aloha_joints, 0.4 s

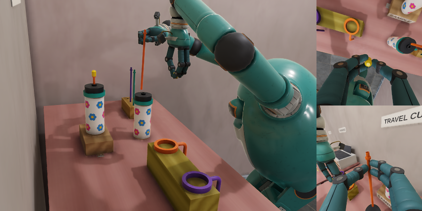R joints 113 57 -55 99 112 -26 82, 539 102 396, 26 96 -11, 97 -26 -1, 2, tips 0 -10 145, 12 9 147, -12 9 146. L joints 142 77 -77 102 -55 110 14, 414 210 306, 1 0 -100, 67 -74 0, 5, tips 0 12 146, 12 -10 146, -12 -10 146. Torso joints 409. Base. Camera 360 1142 527, 11 -93 -34, -99 -13 5
[2.476, 1.351, -1.338, 1.781, -0.966, 1.912, 0.251, 0.04, 0.000, 0.012, 0.146, 0.012, -0.010, 0.146, -0.012, -0.010, 0.146, 1.974, 0.989, -0.964, 1.725, 1.948, -0.461, 1.439, 0.01, 0.000, -0.010, 0.145, 0.012, 0.009, 0.147, -0.012, 0.009, 0.146, 0.409, 0.000, 0.000, 0.000]

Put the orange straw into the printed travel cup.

[2.475, 1.353, -1.337, 1.782, -0.967, 1.912, 0.249, 0.00, 0.000, 0.005, 0.142, 0.012, -0.002, 0.143, -0.012, -0.006, 0.145, 1.939, 1.033, -0.952, 1.771, 1.949, -0.450, 1.446, 0.00, 0.000, -0.002, 0.142, 0.012, 0.003, 0.144, -0.012, 0.003, 0.144, 0.409, 0.000, 0.000, 0.000]
